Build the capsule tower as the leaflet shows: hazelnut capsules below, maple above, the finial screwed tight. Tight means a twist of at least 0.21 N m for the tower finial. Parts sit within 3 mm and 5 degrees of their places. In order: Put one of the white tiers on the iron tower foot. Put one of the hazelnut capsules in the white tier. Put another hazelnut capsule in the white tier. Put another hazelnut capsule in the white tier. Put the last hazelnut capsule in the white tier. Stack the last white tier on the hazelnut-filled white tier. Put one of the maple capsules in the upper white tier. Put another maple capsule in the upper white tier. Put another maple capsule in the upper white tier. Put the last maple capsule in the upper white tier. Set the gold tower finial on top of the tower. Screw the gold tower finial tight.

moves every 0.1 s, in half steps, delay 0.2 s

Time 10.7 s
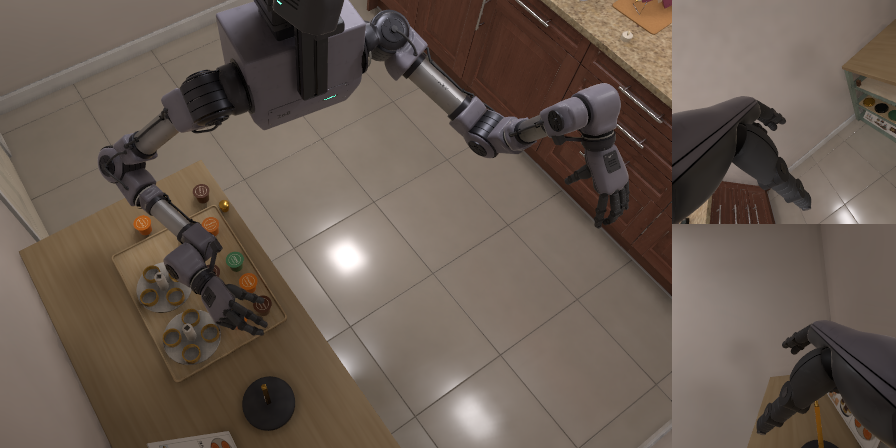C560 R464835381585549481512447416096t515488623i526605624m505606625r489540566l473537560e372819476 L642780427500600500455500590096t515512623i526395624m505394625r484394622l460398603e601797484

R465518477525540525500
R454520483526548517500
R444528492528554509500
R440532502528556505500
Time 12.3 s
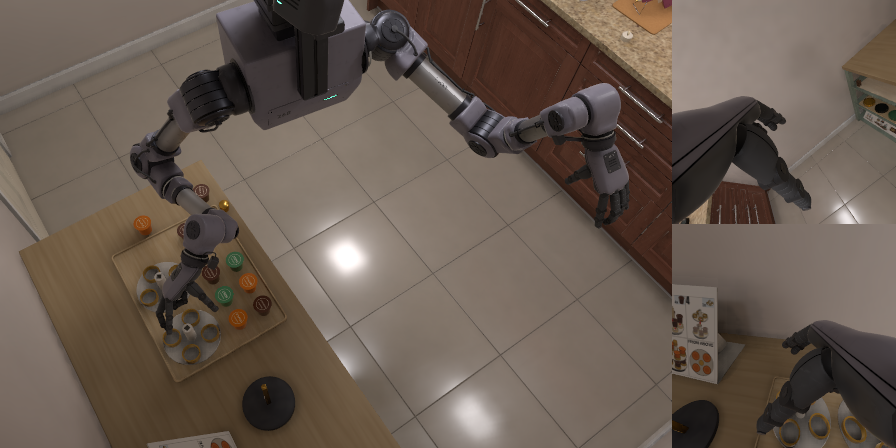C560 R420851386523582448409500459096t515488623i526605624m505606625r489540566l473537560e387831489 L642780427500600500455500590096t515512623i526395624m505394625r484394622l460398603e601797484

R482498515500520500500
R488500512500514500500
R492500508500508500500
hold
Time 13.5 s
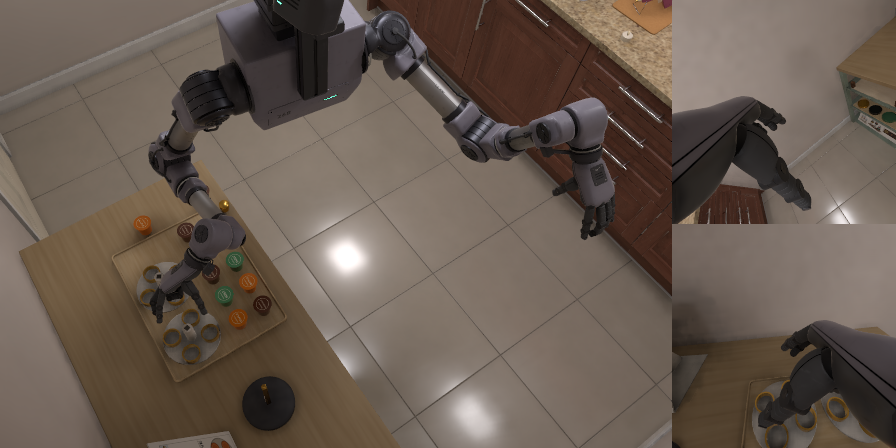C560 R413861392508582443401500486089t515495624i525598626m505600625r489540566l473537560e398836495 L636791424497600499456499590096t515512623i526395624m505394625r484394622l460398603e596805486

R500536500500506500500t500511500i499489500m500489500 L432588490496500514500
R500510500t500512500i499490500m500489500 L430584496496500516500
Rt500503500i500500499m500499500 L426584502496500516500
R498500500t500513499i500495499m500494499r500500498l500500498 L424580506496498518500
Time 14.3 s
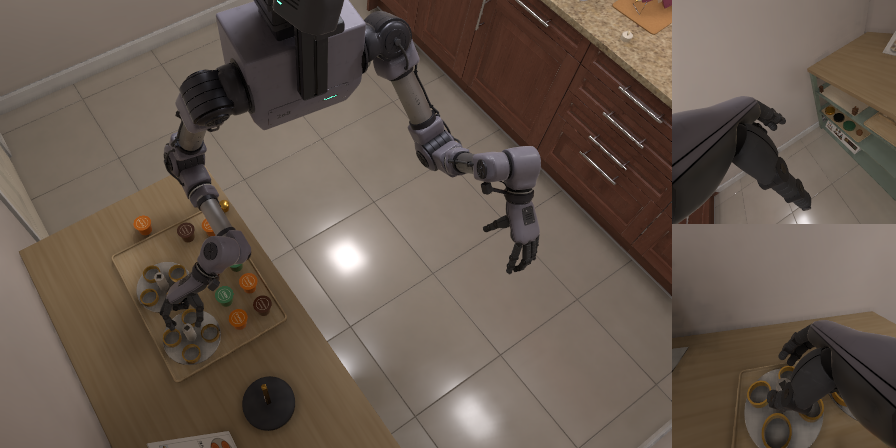C560 R412876392503582443400500493045t515518624i523579625m505578625r489540565l473538559e406839496 L604827422475597493457495590096t515512623i526395624m505394625r484394622l460398603e574832500

Rt500501500i500499500m500499500r500500499l500499500 L415560536495492524500
Rt500493501i500503500m500502501r500500501 L413554540495490526500
Rt499488502l500500502 L413548544493488528500
Rr500500501 L411544552493486530500
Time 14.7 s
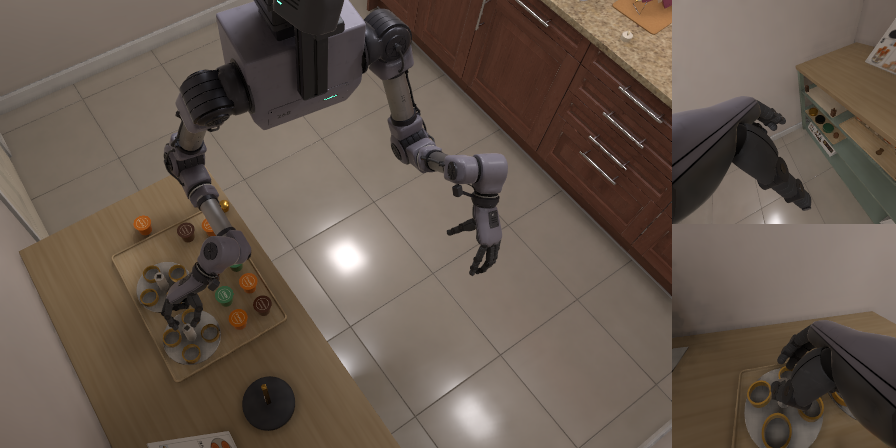C560 R412876392503582443400500493028t516529622i523572625m505572624r489540564l473538558e406839496 L585842428460591487453491588096t515512623i526395624m505394625r484394622l460398603e558842512

L410534560495484530500
L416524560495482530500
L428516556495482528500
L445508548497484524500
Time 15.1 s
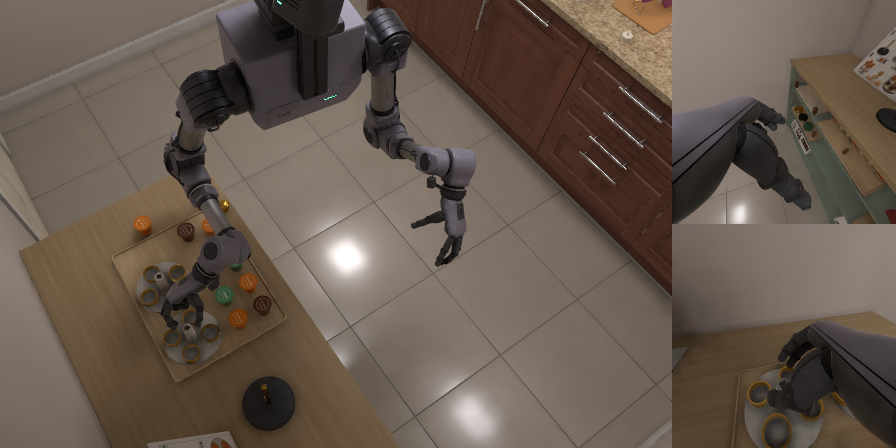C560 R412876392503582443400500493044t515518624i523577625m505576625r489540566l473538560e406839496 L565850439444580478446485583096t515512623i526395624m505394625r484394622l460398603e538846529

L469502529500490514500
hold
L500500498
hold
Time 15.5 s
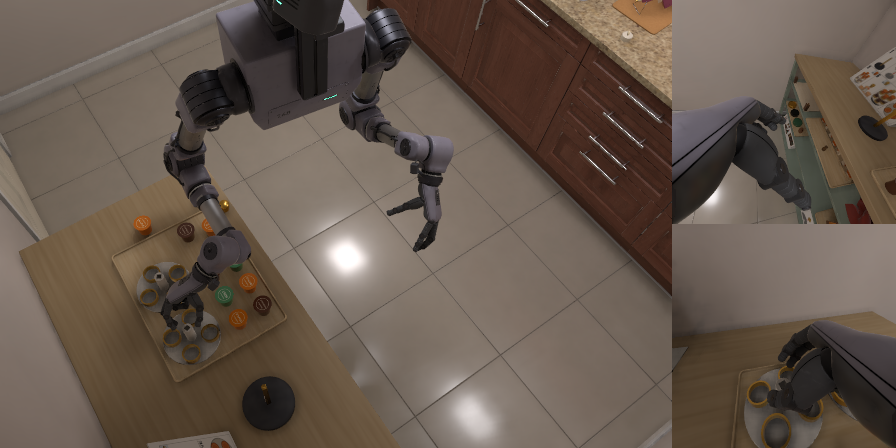C560 R412876392503582443400500493044t515517624i523577625m505576625r489540566l473538560e406839496 L553852449435569469440477576096t515512623i526395624m505394625r484394622l460398603e524844542

R500502500
R498514502
R496526504500498498500
R496536504
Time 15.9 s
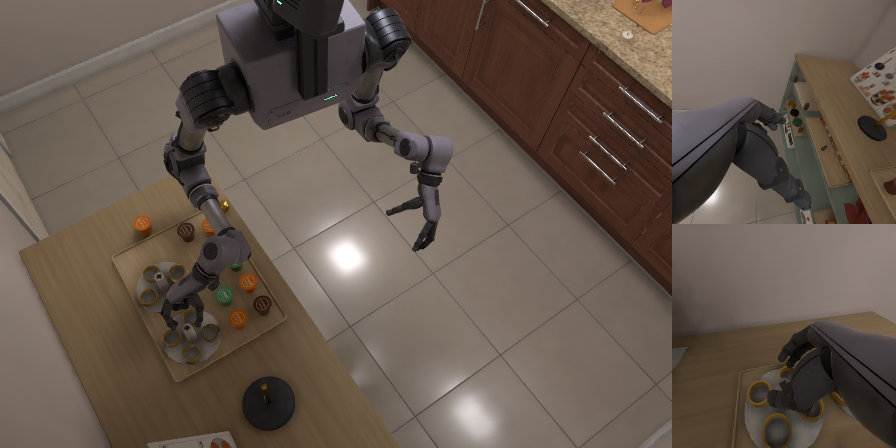C560 R412876392504582443400500493044t515517624i523577625m505576625r489540566l473538560e406839496 L553852448435569470440477576096t515512623i526395624m505394625r484394622l460398603e524844542

R498540502
R502538500
R502528500
R500516500
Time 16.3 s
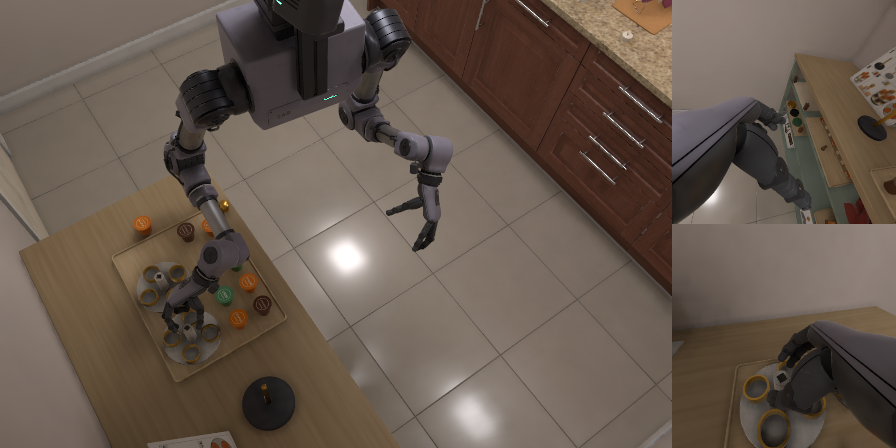C560 R412883392505582443400500492044t515517624i523577625m505576625r489540566l473538560e406839497 L553852448435569470440477576096t515512623i526395624m505394625r484394622l460398603e524844542

hold
hold
hold
Rt500504500i500497500m500497500
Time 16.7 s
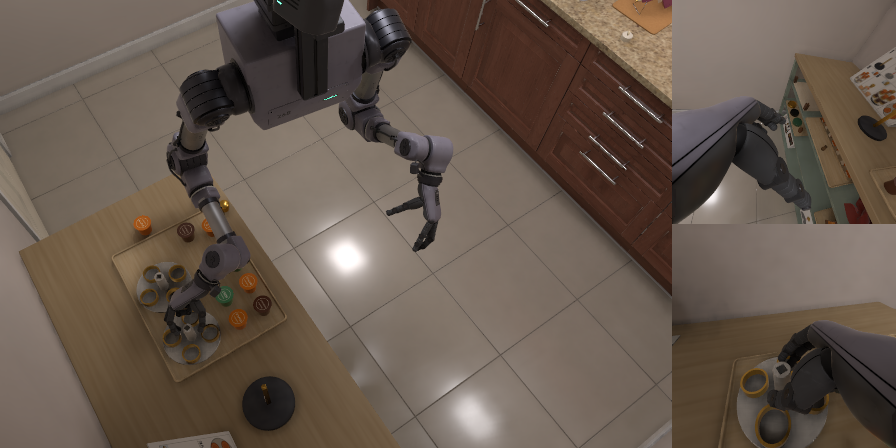C560 R412887392505582443400500492044t515517624i523577625m505576625r489540566l473538560e407839497 L553852448435569470440477576096t515512623i526395624m505394625r484394622l460398603e524844542

Rt500508500i499494500m500494500
Rt500511500i499491500m500490500
Rt500511500i499490500m500489500
Rt500510500i499489500m500489500
Rt500501499i500501500m500500499
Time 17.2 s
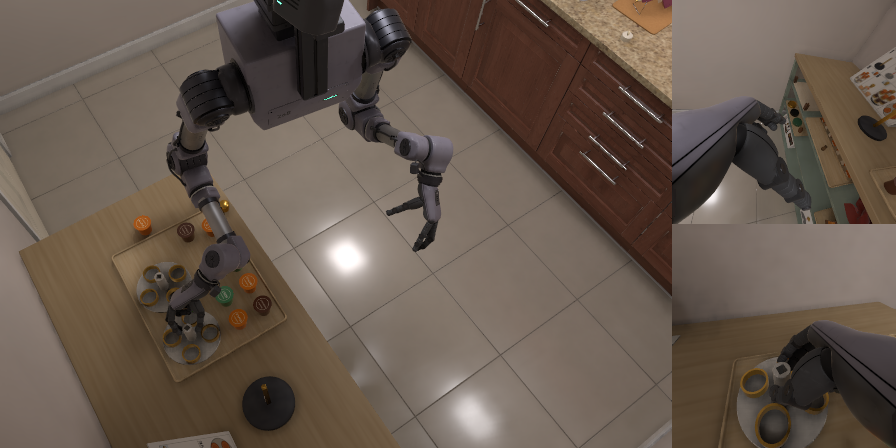C560 R412887392505582443400501492028t515526624i522569625m505568625r489540566l473538560e407839497 L553852448435569470440477576096t515512623i526395624m505394625r484394622l460398603e524844542

Rt501510496i500499499m500496497r500500498l500500498
Rt502521492i500494497m500492495r500500497
Rt503524491i499490497m500489495r500500497l500500497
Rt503524492i499488497m500486495r500500497
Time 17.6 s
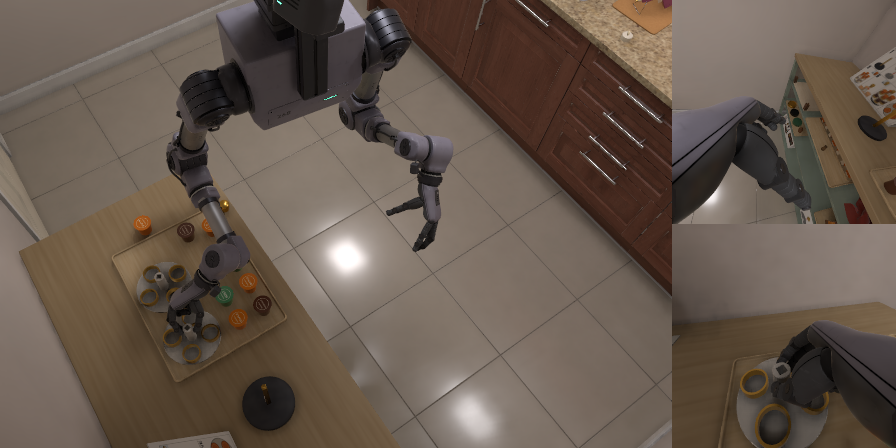C560 R412887392505582443400500492021t515530623i522566625m505566625r489540565l473538559e407839497 L553852448435569470440477576096t515512623i526395624m505394625r484394622l460398603e524844542

R500486500r500500497l500500498
R500464500r500500497l500500498
R500438498500496500500r500500497l500500498
R500416498500486500500
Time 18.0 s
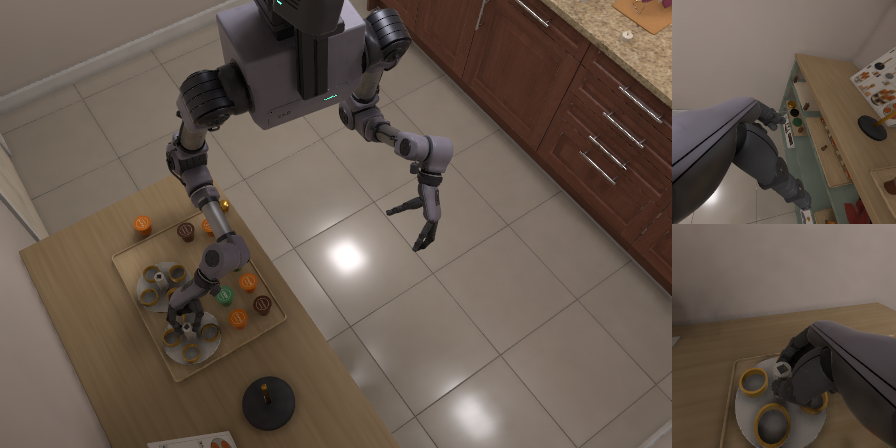C560 R412885392505582443400501493018t515532623i522565625m505566625r489540561l473538556e407839497 L553852448435569470440477576096t515512623i526395624m505394625r484394622l460398603e524844542

R504404494500478500500m500485494r500501497l500501498
R510402486500470500500
R525406477500466500500
R535410467500464500500t502523491r500501499l500501498
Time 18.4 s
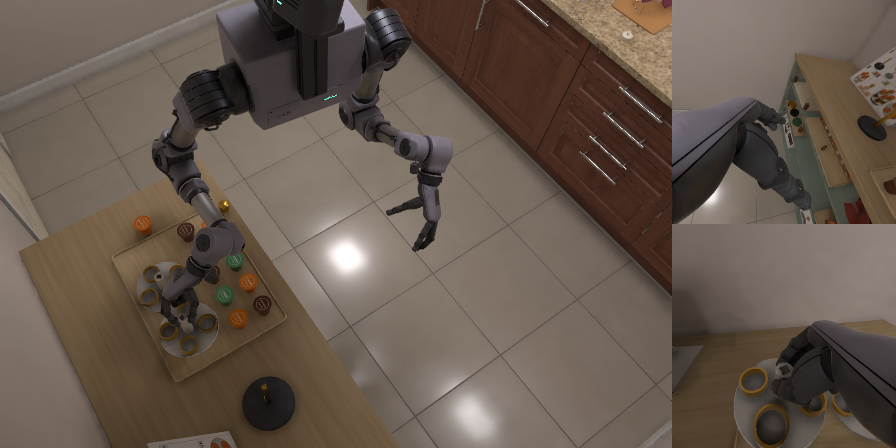C560 R413867391512582444402501481017t516532623i522563625m505566625r488541558l473538554e399836497 L553852448434569470440477576096t515512623i526395624m505394625r484394622l460398603e524844542

R547422459500464500500
R555432452500464500500
R564446446500464500500
R570460440500464500500
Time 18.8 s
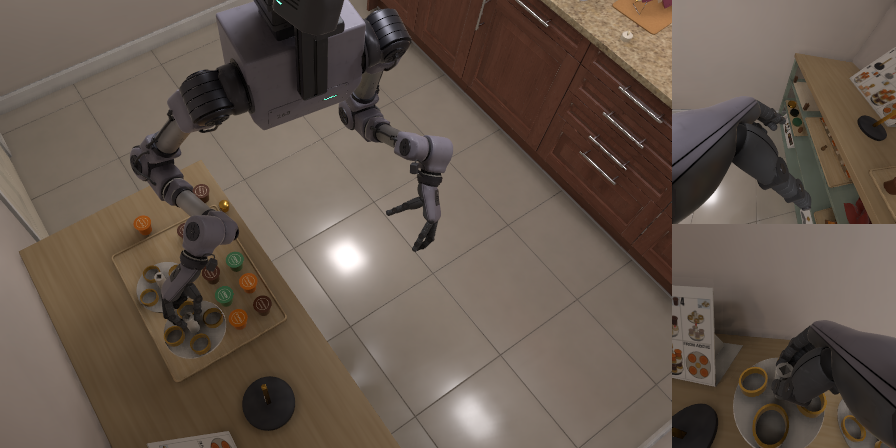C560 R422849384526582449411501455017t516532623i522563625m505566625r488542556l472539552e387831487 L553852448435569470440477576096t515512623i526395624m505394625r484394622l460398603e524844542

R574470436498464500500
R576478436498466500500
R578486434500464500500
R578492434500464498500
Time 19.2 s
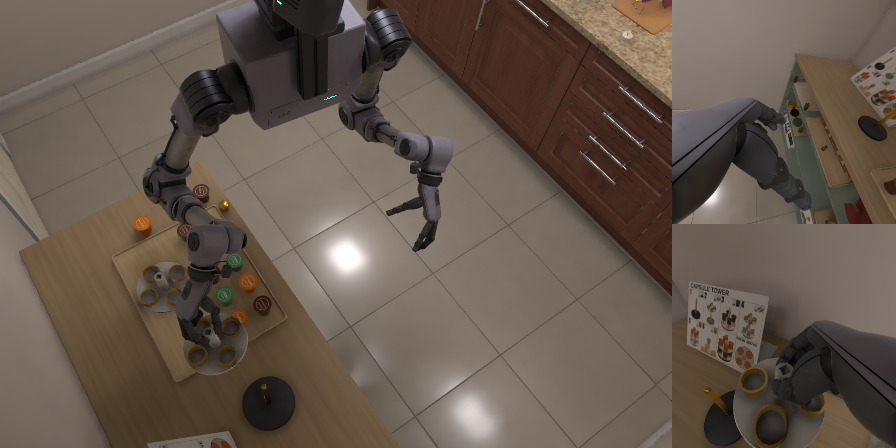C560 R437841371539582458426500433017t516532623i522563625m505566625r488542556l472539551e396837473 L553852448435569470440477576096t515512623i526395624m505394625r484394622l460398603e524844542

R578496432500464498500t501522491r500501499l500501499
R578500432500464500500
R570500440498470500500
R555500454498476500500
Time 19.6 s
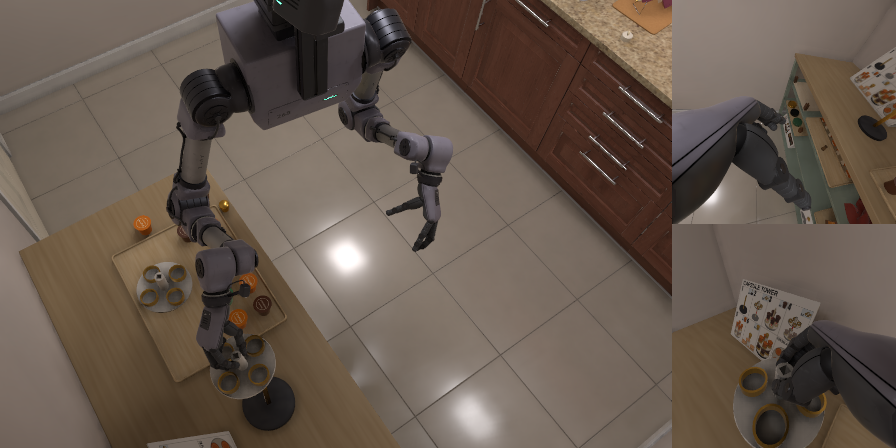C560 R455839356549582471447501415017t515532623i522563625m505566625r488543556l472540551e412841458 L553852448435569470440477576096t515512623i526395624m505394625r484394622l460398603e524844542

R537500469500484500500
R514502486
R502502498500498498500
hold
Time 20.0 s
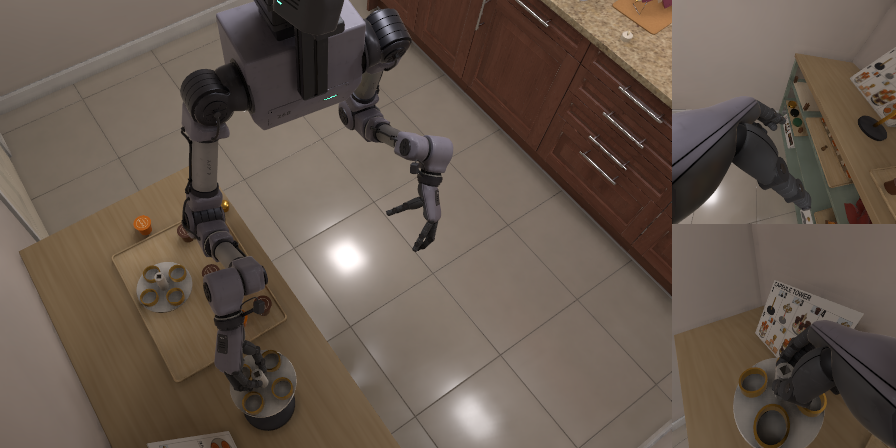C560 R466839347553582479462500408017t515532623i522563625m505566625r488543555l472540551e424840448 L553852448435569470440477576096t515512623i526395624m505394625r484394622l460398603e524844542

hold
hold
R504512500498502514500
R506526502497502524500
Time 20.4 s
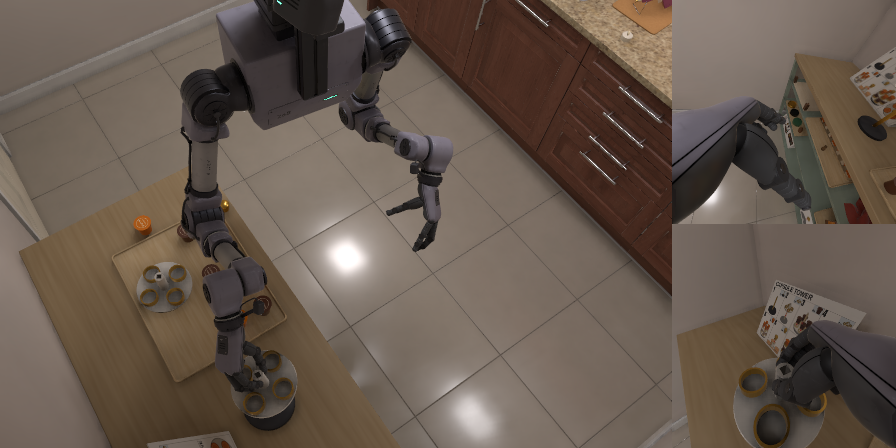C560 R466839347554582479462501407017t515532623i522563625m505566625r488543555l472540551e423840448 L553852448435569470440477576096t515512623i526395624m505394625r484394622l460398603e524844542

R508530502500502516500
R502530502
R500528500500500502500
R500528500
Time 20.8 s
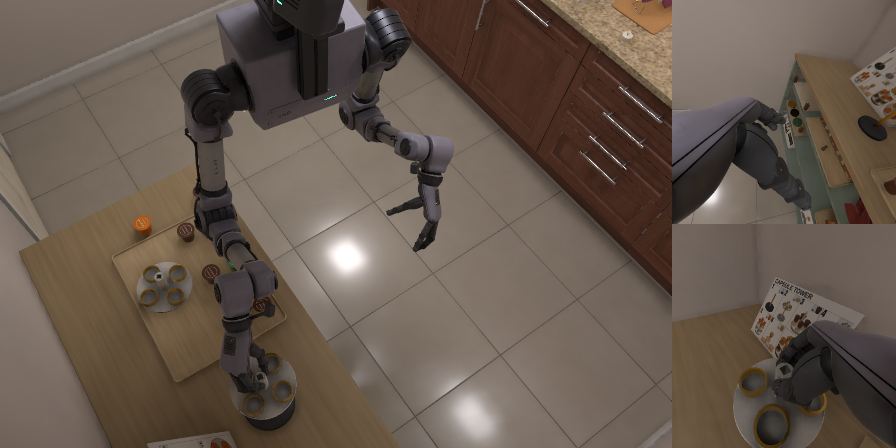C560 R466844347544587477461495408017t515532623i522563625m505566625r488543555l472540551e431842450 L553852448435569470440477576096t515512623i526395624m505394625r484394622l460398603e524844542

R500528500
R498524500
R498516500
R500504500
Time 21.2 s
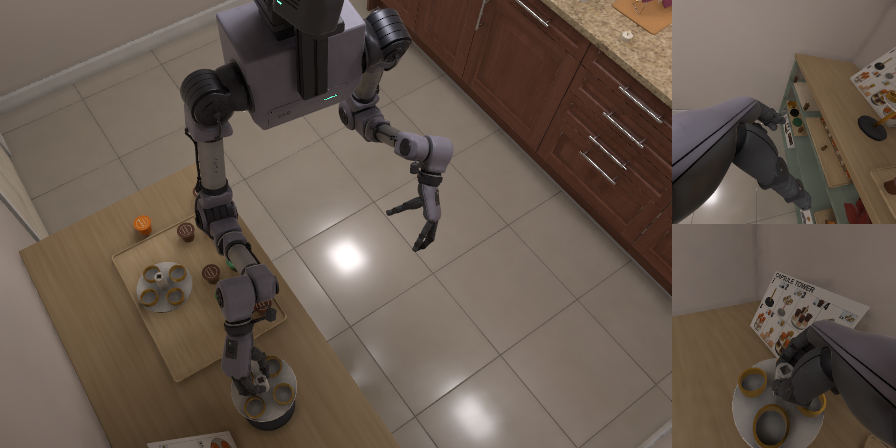C560 R466851348543587478462495408017t515532623i522563625m505566625r488543555l472540551e431842453 L553852448435569470440477576096t515512623i526395624m505394625r484394622l460398603e524844542

hold
hold
hold
hold
hold
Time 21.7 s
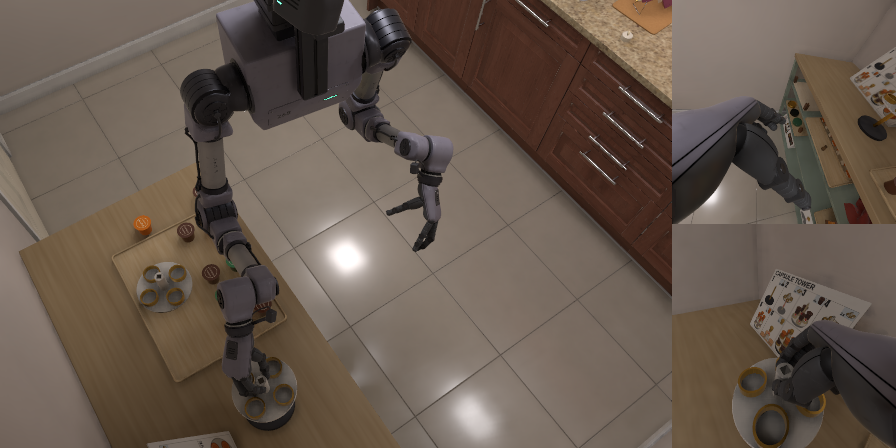C560 R466852348543587477461495408017t515532623i522563625m505566625r488543555l472540551e431843454 L553852448435569470440477576096t515512623i526395624m505394625r484394622l460398603e524844542

R498498498
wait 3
R500522498
R500552498
R500582500
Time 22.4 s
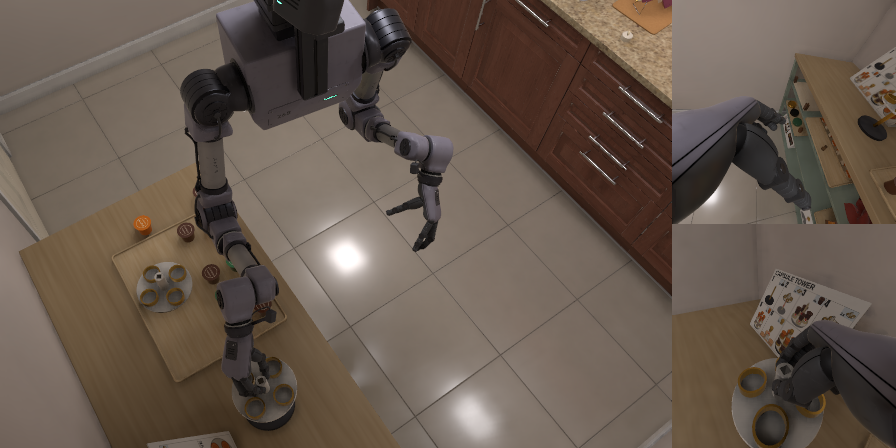C560 R466852348543587478461496408017t515532623i522563625m505566625r488543555l472540551e431843453 L553852448435569470440477576096t515512623i526395624m505394625r484394622l460398603e524844542

R498596500
R496594500
R496584500
R498564500
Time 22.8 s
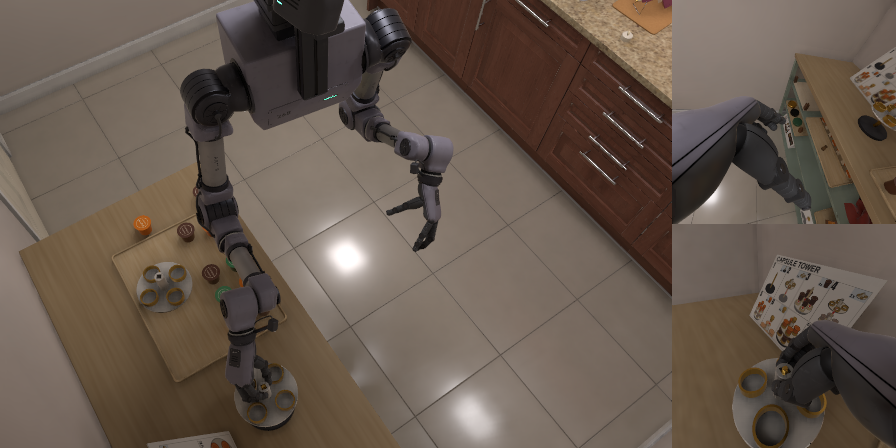C560 R466867347543587478462496408017t515531623i522562624m505565625r488543555l472540551e431844458 L553852448435569470440477576096t515512623i526395624m505394625r484394622l460398603e524844542

R498542500
R496526500
R496518500
hold
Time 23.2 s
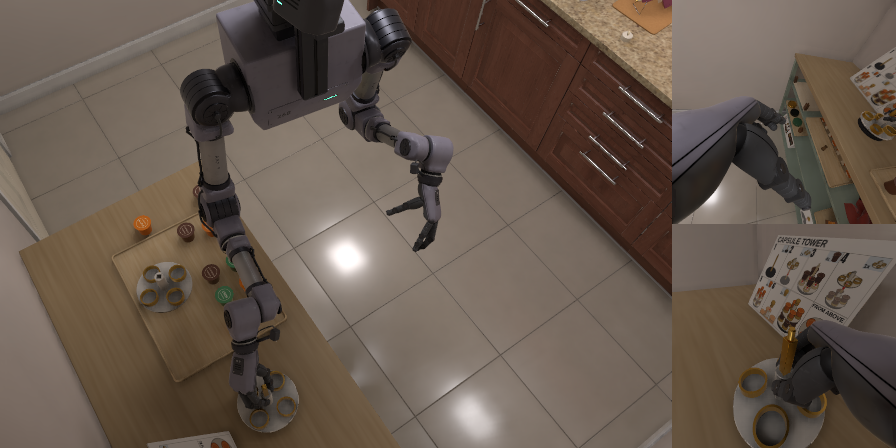C560 R466882347543587478462495408017t515531623i522562624m505565625r488543555l472540551e432844460 L553852448435569470440477576096t515512623i526395624m505394625r484394622l460398603e524844542

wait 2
R498502498t500512497i500496499m500493497
R498504498t500499500i500499500m500499500
Ri500501500m500501500
Ri500501500
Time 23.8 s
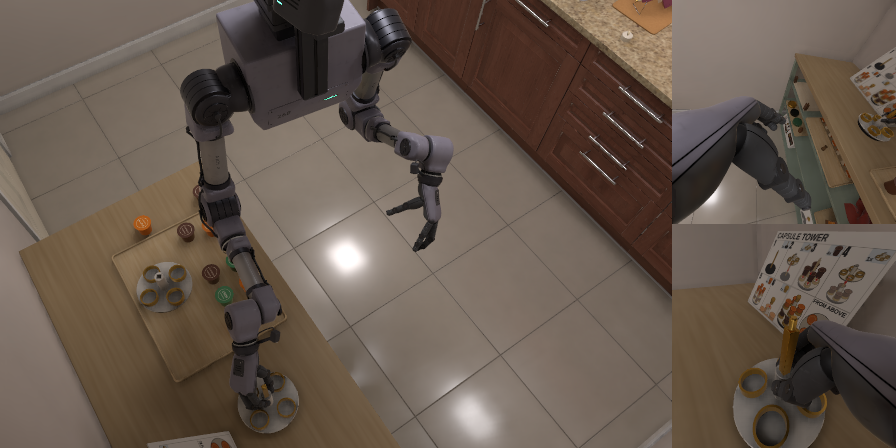C560 R466884348544587477462495408018t515531623i522562624m505565625r488543555l472540551e432844460 L553852448435569470440477576096t515512623i526395624m505394625r484394622l460398603e524844542

Rt500501500i500502500m500502500
R498498500t500500499
R498496500t500496500i500505500m500505500r500500501
R496492502t499491500i501509500m500508500r500498505l500499504
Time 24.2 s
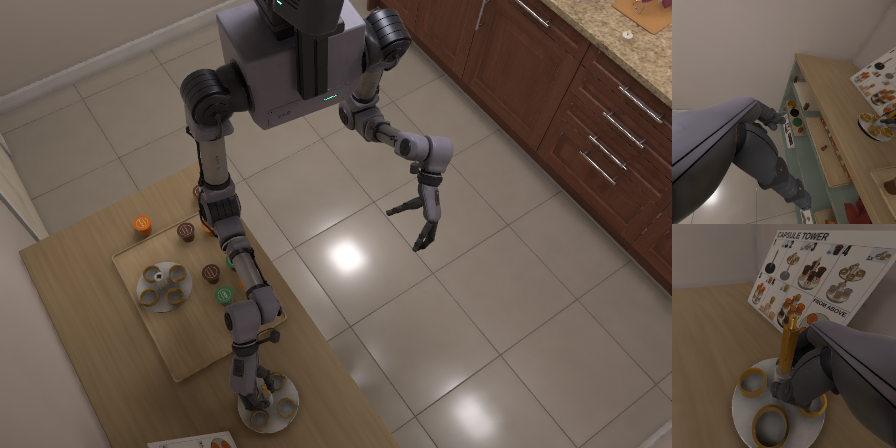C560 R466884347543587477461495408022t515528624i522564625m505566625r488543555l472540551e432844460 L553852448435569470440477576096t515512623i526395624m505394625r484394622l460398603e524844542

R476484513t499487500i501512500m500511500r500499505
R453476529t500487500i501513500m500511500r500499505l500499504
R452468555500504496500t500491500i501510500m500509500r500499505l500499504
R466464579500510490500t500495501i501506501r500499505l500499504
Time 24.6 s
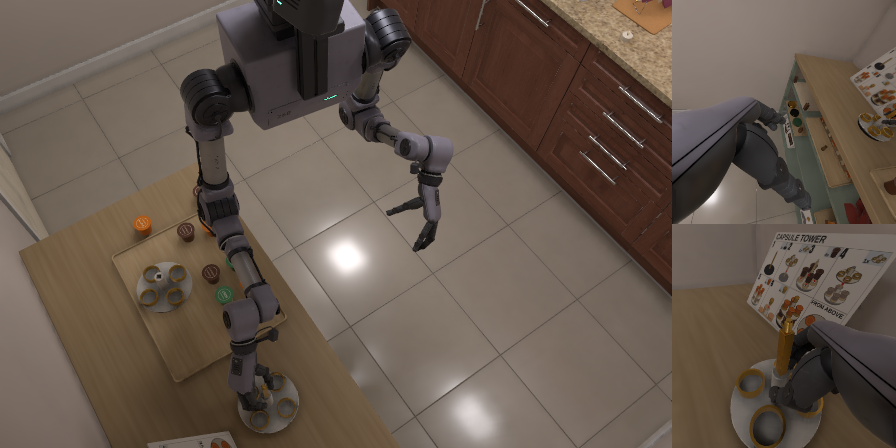C560 R464882348543587477461495408038t515520624i523572625m505574625r488541559l472539553e430844461 L553852448435569470440477576096t515512623i526395624m505394625r484394622l460398603e524844542

R473478599498514488500r500499504l500499504
R473492607498514488500
R475502613498514488500
R477510607498512488500
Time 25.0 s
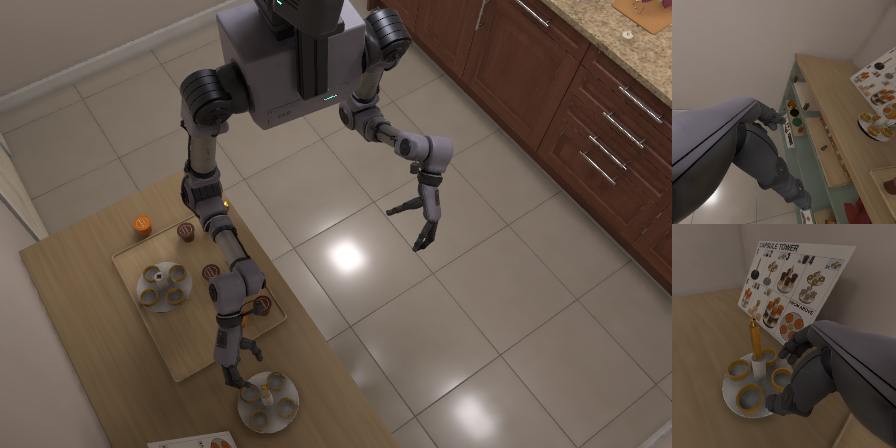C560 R456876364546585474455497411057t515511624i524583626m505583625r489540565l473538558e418845476 L553852448434569470440477577096t515512623i526395624m505394625r484394622l460398603e524845542

R482524590498510488500
R486532562498508492500
R493522532498506496500
R498508510500502498500
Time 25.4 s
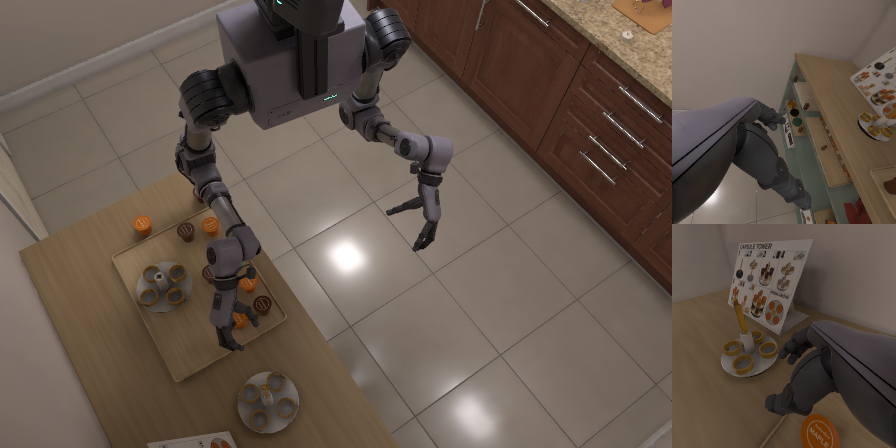C560 R451878386550580468447499415057t515511625i524583626m505583625r489540566l473538559e412840500 L553852448434569470440477576096t515512623i526395624m505394625r484394622l460398603e524844542

hold
hold
B499500500
B491500496
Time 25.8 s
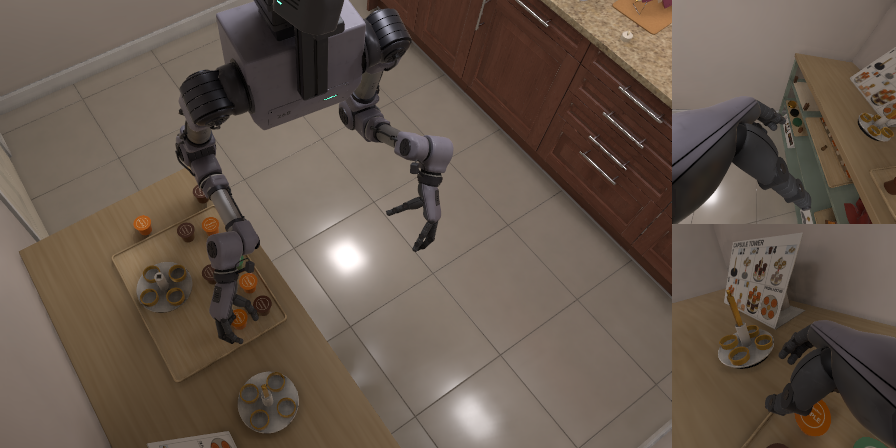C560 R450880390551579466445500417057t515511625i524583626m505583625r489540566l473538559e412839505 L553852448435569470440477576096t515512623i526395624m505394625r484394622l460398603e524844542

B477500488
R498502506 B462501480
B451502474
B446502472
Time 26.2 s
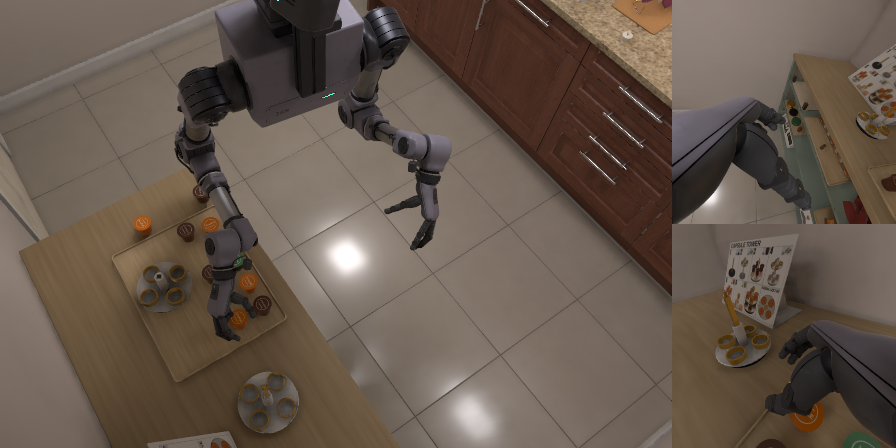C560 R447880394551579465444500417057t515511625i524583626m505583625r489540566l473538559e410839509 L550852450434569471441477577096t515512623i526395624m505394625r484394622l460398603e522845545

B448502473
B455502477
B468502483
B483501491
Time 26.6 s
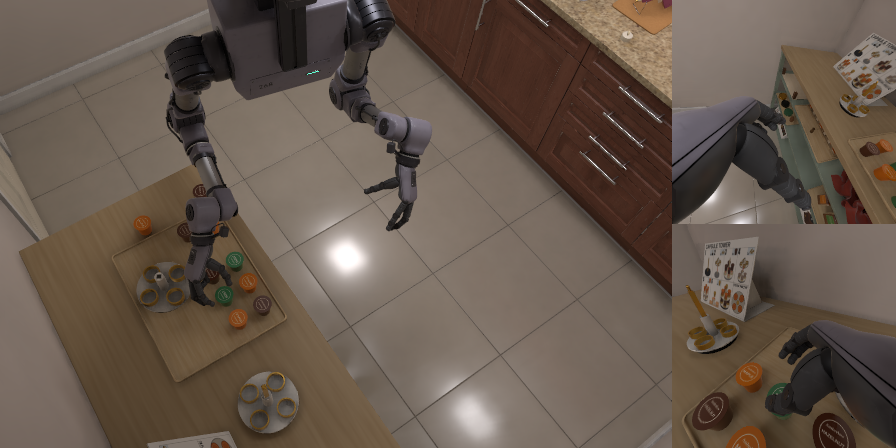C560 R428880419548579462437500422057t515511625i524583626m505583625r489540566l473538559e402839536 L536852466432569476448476582096t515512623i526395624m505394625r484394622l460398603e516844562

hold
hold
hold
hold
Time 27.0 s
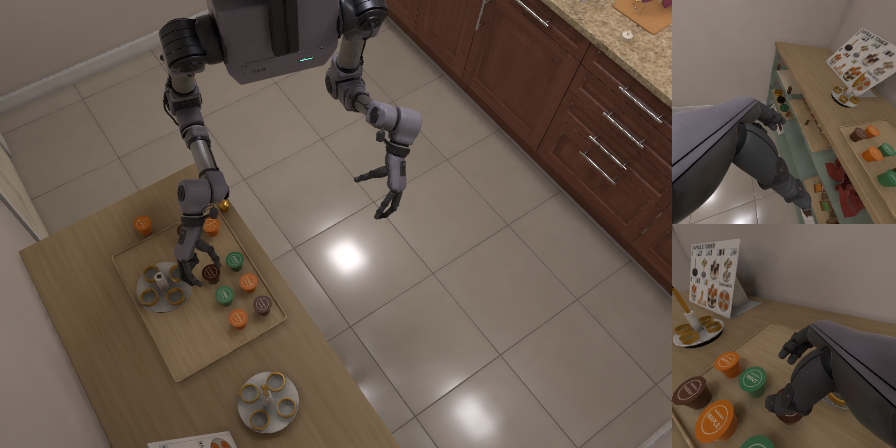C560 R421880429546579460435500424057t515511625i524583626m505583625r489540566l473538559e399839547 L531852473431569478450477584096t515512623i526395624m505394625r484394622l460398603e514844570

hold
R500500502
R498504518
R497508534
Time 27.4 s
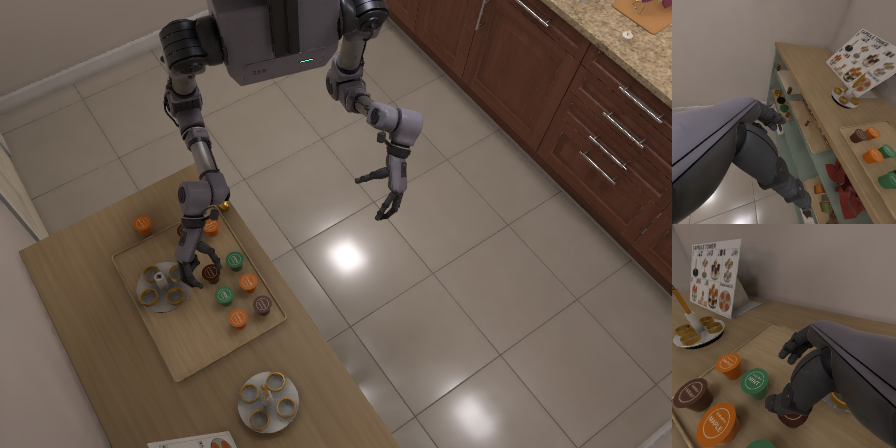C560 R422880428546579460435500424057t515511625i524583626m505583625r489540566l473538559e399839546 L531852472431569478450477584096t515512623i526395624m505394625r484394622l460398603e514844569

R497522536
R499536526
R500542514
R500542506
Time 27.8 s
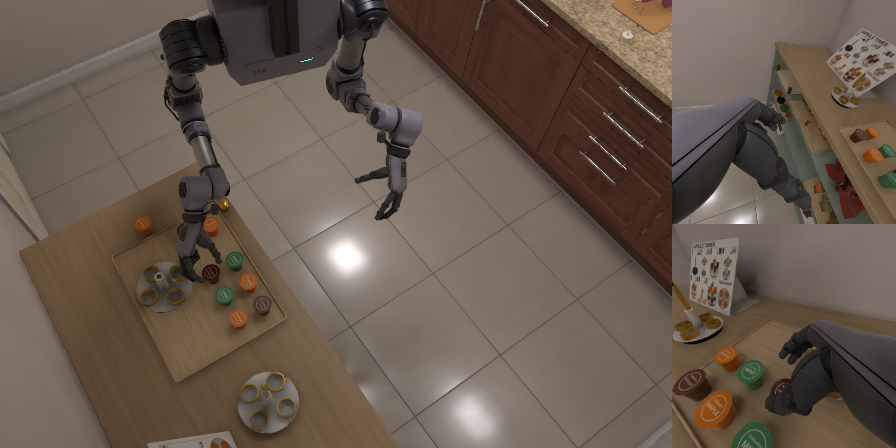C560 R421883434546579460435500424057t515511625i524583626m505583625r489540566l473538559e399837551 L531852473431569478450477584096t515512623i526395624m505394625r484394622l460398603e514844569

R498536500
R500532500
R500518500
hold
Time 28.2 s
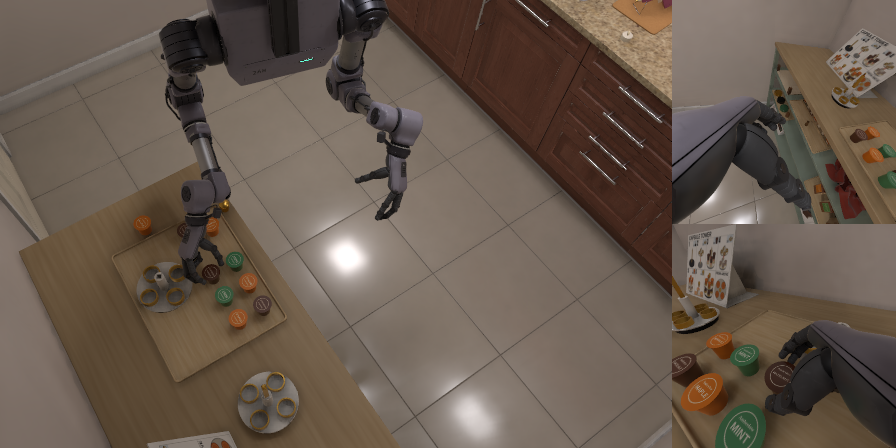C560 R421892436546579460435500424057t515511625i524583626m505583625r489540566l473538559e400837552 L531852473431569478450477584096t515512623i526395624m505394625r484394622l460398603e514844569

hold
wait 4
R502500498
hold
R500500500
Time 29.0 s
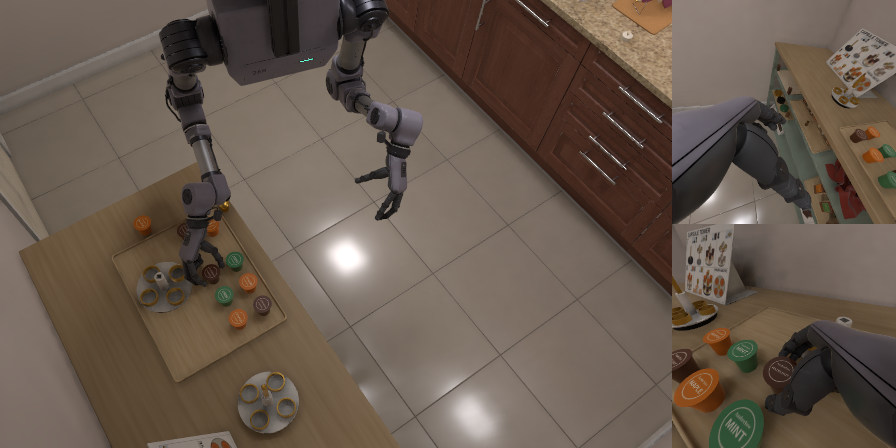C560 R421894436546579460435500424057t515511625i524583626m505583625r489540566l473538559e400837551 L531852473431569478450477584096t515512623i526395624m505394625r484394622l460398603e514844569

hold
Rt500504500i500497500m500497500
Rt500507500i499494500m500493500
Rt500510500i499491500m500490500
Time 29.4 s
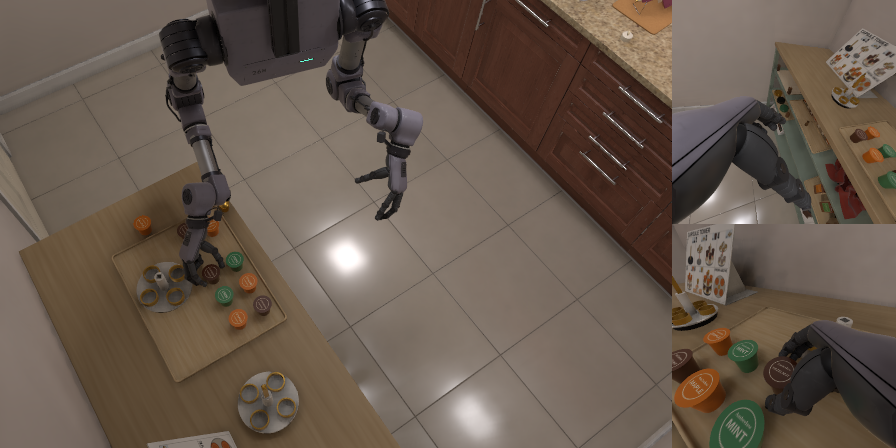C560 R421894436546579460435500424057t515511625i524583626m505583625r489540566l473538559e400837551 L531852473431569478450477584096t515512623i526395624m505394625r484394622l460398603e514844569

Rt500511500i499489500m500489500
Rt500501500i500498500m500499500
Rt501505499i500497499m500498499r500500499l500500499
Rt501512497i500495498m500497498r500500497l500500497
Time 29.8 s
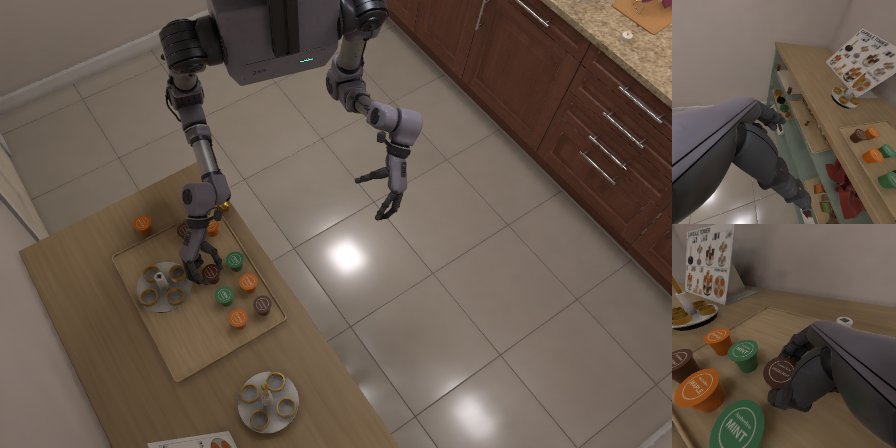C560 R421894436546579460435500424039t515520625i523574626m505573625r489540566l473538559e400837551 L531852473431569478450477584096t515512623i526395624m505394625r484394622l460398603e514844569

Rt501515497i499493499m500494499
R500488500t501513497m500494499r500500497
R500464500i499492499m500493499r500500497l500500498
R498438496500494500500l500500498
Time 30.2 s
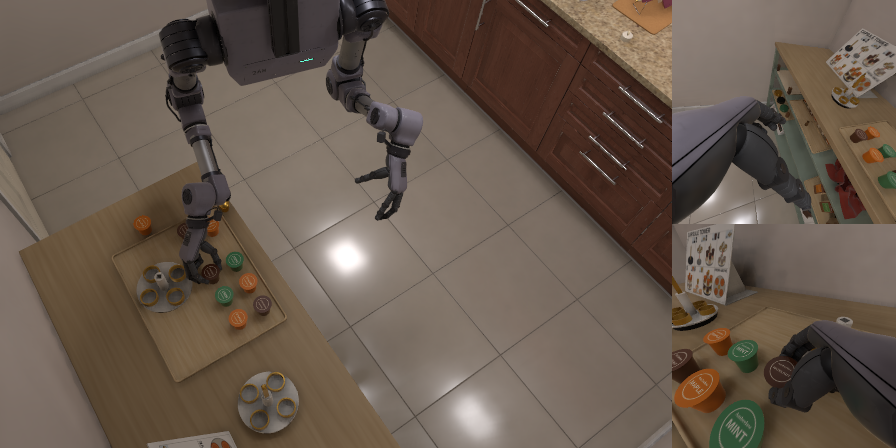C560 R421894436546579460435500424037t515522624i523573625m505573625r489540563l473538557e400837551 L531852473431569478450477584096t515512623i526395624m505394625r484394622l460398603e514844569

R496416492500486500500m500493498r500500497l500500498
R495404482500480500500t501513497r500501497l500501498
R495402468500478500500
R493408454500476500500r500501498l500501498
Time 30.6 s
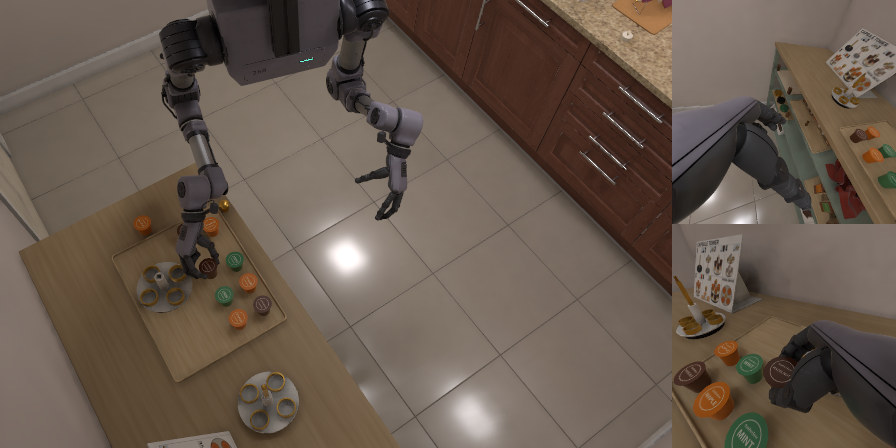C560 R421881435548579462438500421036t515521624i523572625m505572625r489540560l473538555e396836552 L531852473431569478450477584096t515512623i526395624m505394625r484394622l460398603e514844569

R490416440500476502500
R488430428500478502500r500501498l500501498
R486442416500478500500
R485456408502478500500
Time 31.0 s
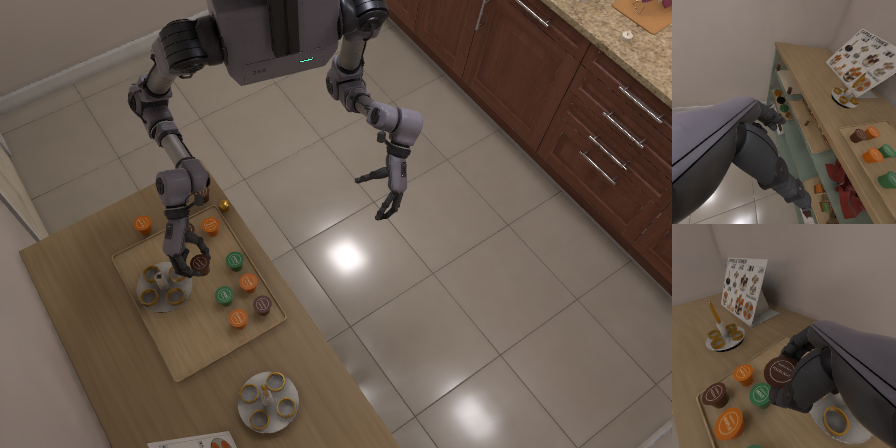C560 R419862426554579471453500412036t514521624i523572625m505572625r488541557l473539552e373831537 L531852473431569478450477584096t515512623i526395624m505394625r484394622l460398603e514844570

R483464403500478502500
R485474402500478502500
R483482399500478500500
R483490397500478500500
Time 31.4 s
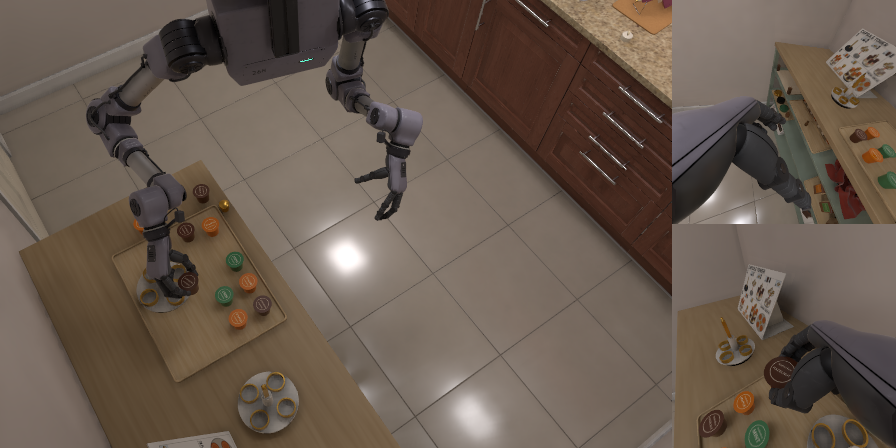C560 R416851406557580481469500405036t514521624i523572625m505572625r488542556l472540551e356820512 L531852472431569478450477584096t515512623i526395624m505394625r484394622l460398603e514844569

R483494395498478502500
R487498408498482502500
R490500424500484500500
R493500452500490500500
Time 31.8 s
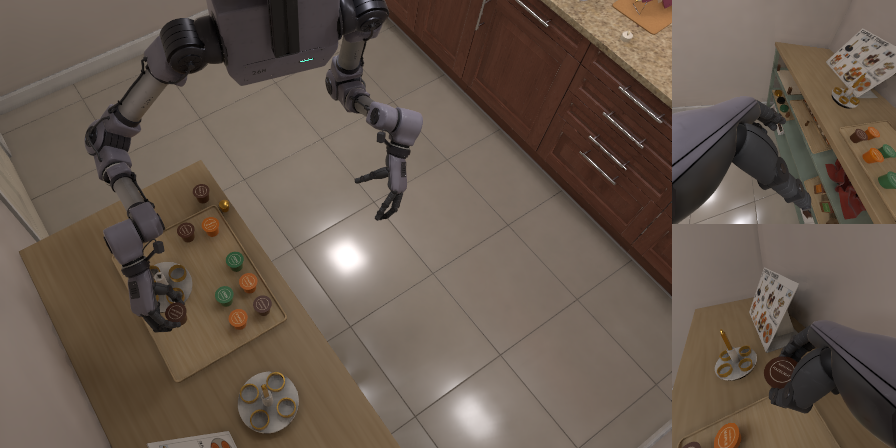C560 R412849385559580491486500401036t514521624i523572625m505572625r488542556l472540551e362820492 L531852472431569478450477583096t515512623i526395624m505394625r484394622l460398603e514844569

R499500480
hold
hold
hold
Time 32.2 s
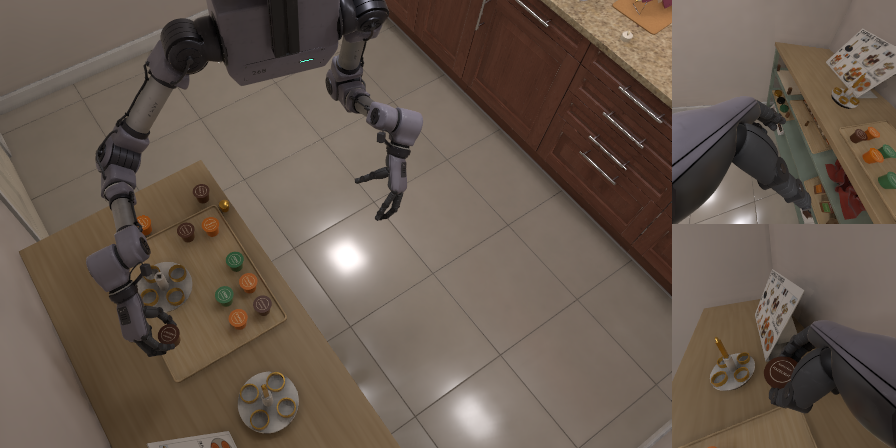C560 R410848373560580496494500400036t514521624i523572625m505572625r488542556l472540551e370821481 L531852472431569478450477584096t515512623i526395624m505394625r484394622l460398603e514844569

B504499505
B514496518
B527492536
B539489551
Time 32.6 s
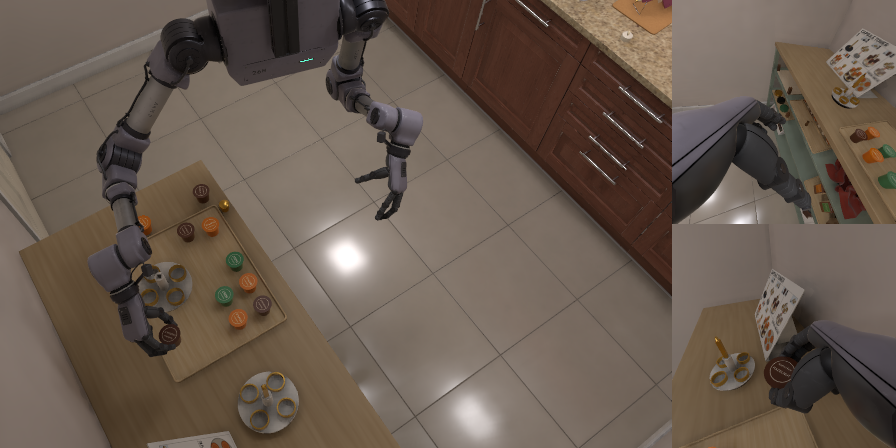C560 R411849373560580496494500400036t514521624i523572625m505572625r488542556l472540551e370821480 L531852473431569478450477583096t515512623i526395624m505394625r484394622l460398603e514844569

B545487558
B546487560
B540489552
B529492538
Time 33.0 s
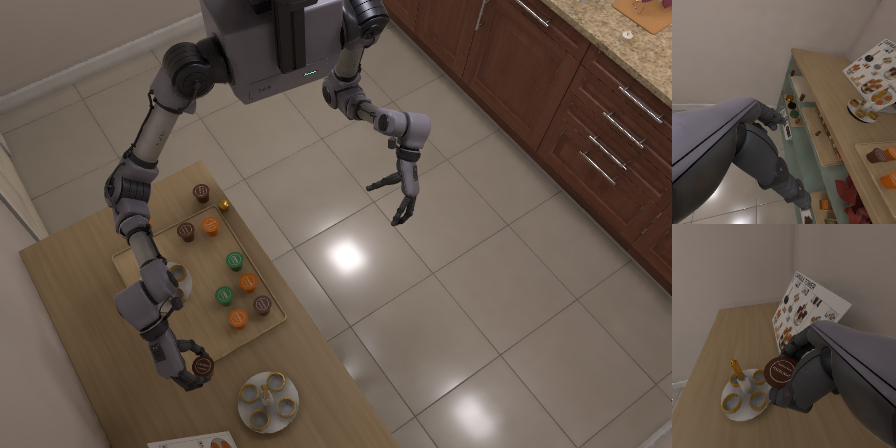C560 R437849351560580504508500400036t514521624i523572625m505572625r488542556l472540551e381821451 L542852466435569469439477576096t515512623i526395624m505394625r484394622l460398603e511844560

B515496521
hold
hold
hold
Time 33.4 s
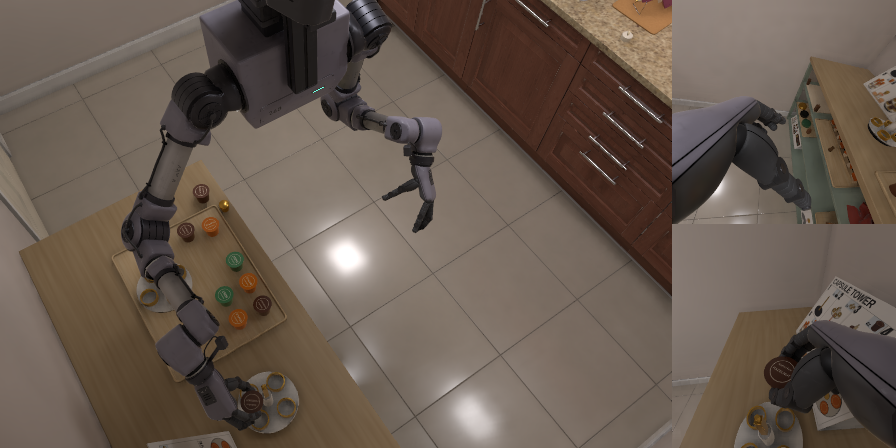C560 R462848334559580512520499402036t514521624i523572625m505572625r488542556l472540551e395821428 L553852461439569461430477568096t515512623i526395624m505394625r484394622l460398603e511844551

R500498498
hold
hold
R500504500
